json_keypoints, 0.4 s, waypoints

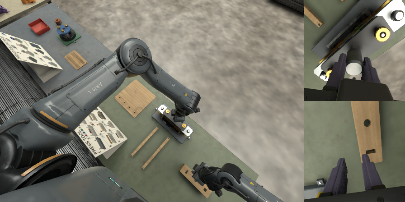R 250 -249 131, 0 0 -100, -99 17 0, 29. L 446 5 183, 0 0 -100, 89 46 0, 31. Base. Camera 206 31 939, 30 20 -93, 56 -83 0
{"right": {"points": [249.9, -248.8, 251.3, 274.5, -253.3, 131.4, 225.9, -245.0, 131.2]}, "left": {"points": [445.8, 4.6, 302.8, 468.6, 16.5, 182.8, 423.2, -7.2, 182.8]}, "base": [0.0, 0.0, 0.000]}

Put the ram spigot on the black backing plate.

{"right": {"points": [249.9, -249.4, 251.6, 274.6, -254.1, 131.7, 226.0, -245.7, 131.5]}, "left": {"points": [445.5, 3.5, 302.7, 455.2, 0.5, 182.7, 436.5, 7.5, 182.7]}, "base": [-0.2, 0.0, 0.000]}
